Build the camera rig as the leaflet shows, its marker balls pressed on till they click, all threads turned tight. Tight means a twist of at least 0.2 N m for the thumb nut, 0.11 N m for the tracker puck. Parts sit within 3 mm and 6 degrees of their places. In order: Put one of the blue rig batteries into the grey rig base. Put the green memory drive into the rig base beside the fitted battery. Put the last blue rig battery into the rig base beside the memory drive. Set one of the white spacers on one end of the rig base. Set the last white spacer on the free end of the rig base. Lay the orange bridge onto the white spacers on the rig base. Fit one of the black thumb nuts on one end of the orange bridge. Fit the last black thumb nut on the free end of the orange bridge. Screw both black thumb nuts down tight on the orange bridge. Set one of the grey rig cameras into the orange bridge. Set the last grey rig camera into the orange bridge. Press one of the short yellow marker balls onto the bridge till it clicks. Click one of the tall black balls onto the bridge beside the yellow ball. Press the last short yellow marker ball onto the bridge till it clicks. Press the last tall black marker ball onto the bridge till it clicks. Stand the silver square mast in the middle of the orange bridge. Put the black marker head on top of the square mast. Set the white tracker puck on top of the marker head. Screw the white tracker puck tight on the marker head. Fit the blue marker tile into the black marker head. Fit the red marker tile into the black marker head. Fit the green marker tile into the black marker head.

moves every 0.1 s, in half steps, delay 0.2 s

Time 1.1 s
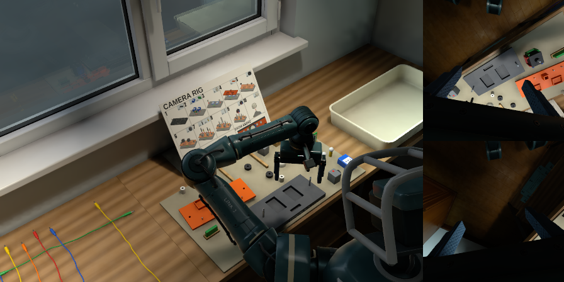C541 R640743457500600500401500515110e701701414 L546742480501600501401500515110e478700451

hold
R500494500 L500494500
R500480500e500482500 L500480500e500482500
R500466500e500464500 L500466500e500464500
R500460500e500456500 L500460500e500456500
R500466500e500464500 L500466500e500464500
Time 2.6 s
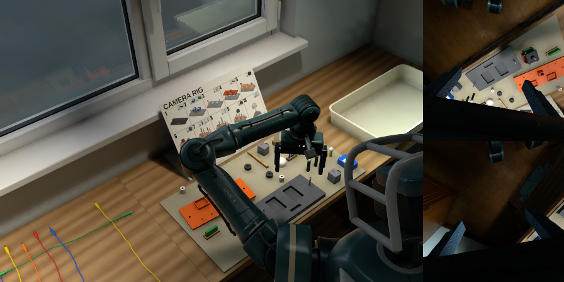C541 R640734458500600500401500514110e701692415 L545733480501600501401500514110e478691451

B517488539
B522485549
B526483558
B530481565
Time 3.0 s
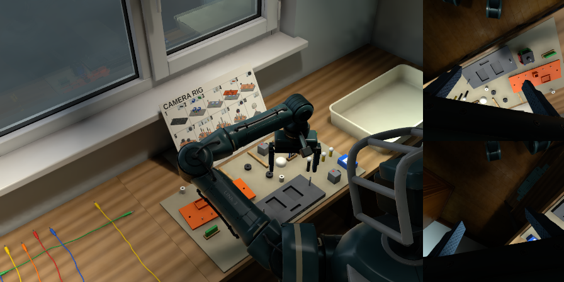C541 R636734470500600501400500503110e701692435 L539733482501600501400500503110e475691446

B532480571
B534479574
B535479578
B535478578
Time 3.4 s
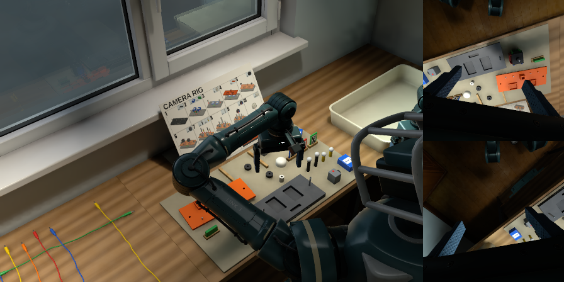C541 R623734496500600500402500479110e696692472 L526733484500600501402501479110e473691435

B535478577
B534479575
B532481570
B529482564
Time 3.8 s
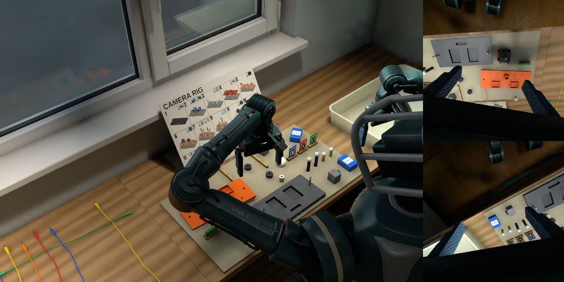C541 R607734515500600500409500459110e681692511 L515733483500600501408500460110e473691423

B526483557
B521486548
B516489538
B512492528
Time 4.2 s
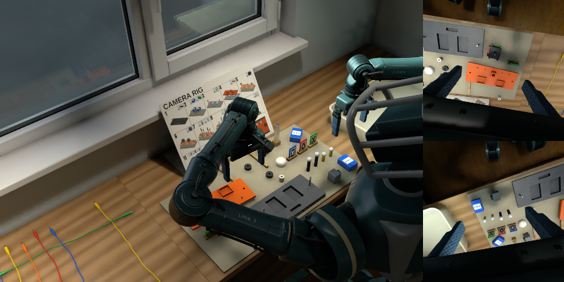C541 R590734528500600500417500444110e664692537 L505733481500600501417500445110e474691414

B507495516
hold
hold
hold
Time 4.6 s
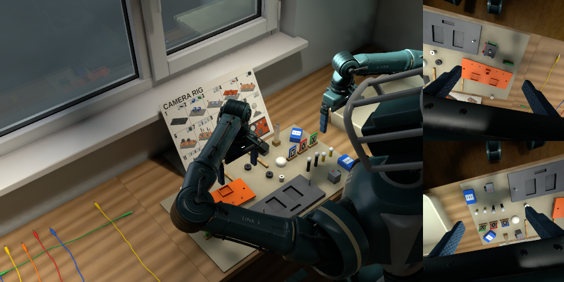C541 R584734532500600500420500439110e657692545 L502733480500600501420500440110e475691411

hold
R495512515500504500460 L494514499500500500460
R489528532500510500460 L484532497500500500460
R480550559500522500460 L472562496500500500460
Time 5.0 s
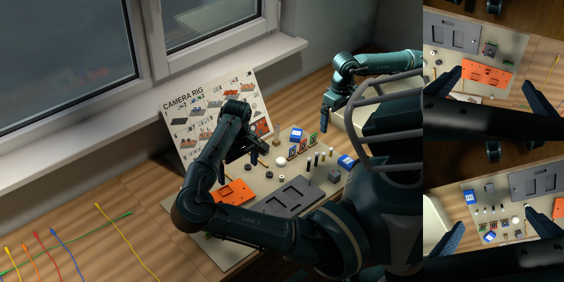C541 R584735532500600500420500440106e658693544 L502734479500600501420500440104e475691411

R473568580500534500460 L460586494500500500463
R470580594500544500466 L455600493
R470584598502550500500e469526512 L451606490e489542475
R469584600502556500500 L451606490
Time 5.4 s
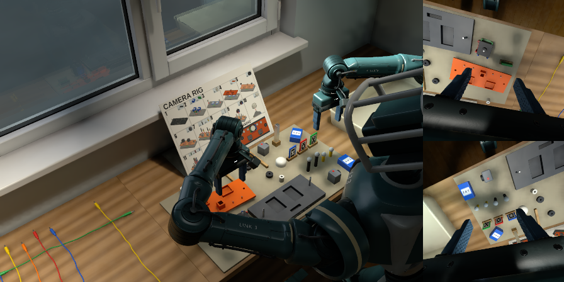C541 R579748548500600500408500461070e654699547 L494751478500600501420500440068e472700407

R467582599502558500500 L453604490
R467582599502556500500 L457602493
R470582598502554500500 L462594494500498500500
R470584594502546500500 L475570495
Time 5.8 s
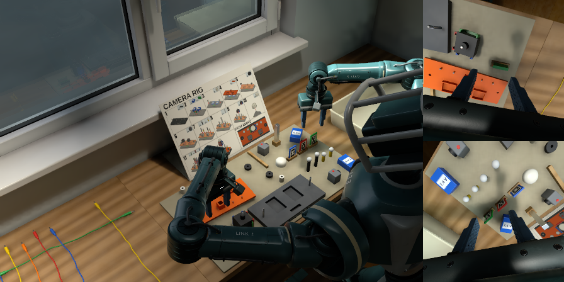C541 R572766570500600500400500502054e644706550 L484774476500600500420500440058e470709404

R472582584502538500500 L488546498e498510498
R480566557502526500500 L498522500502500500500
R490544529502512500500
R496524511502504502500
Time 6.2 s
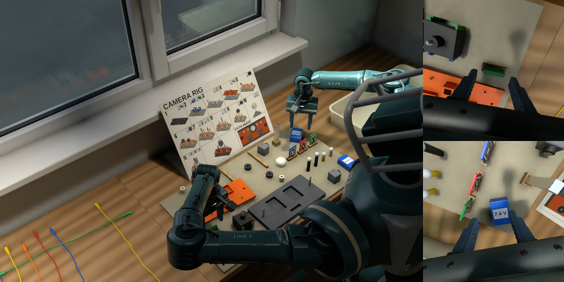C541 R566783587501600500405501530054e631715551 L480785475500600501420500439058e470713404

L500498500
hold
hold
R494512499
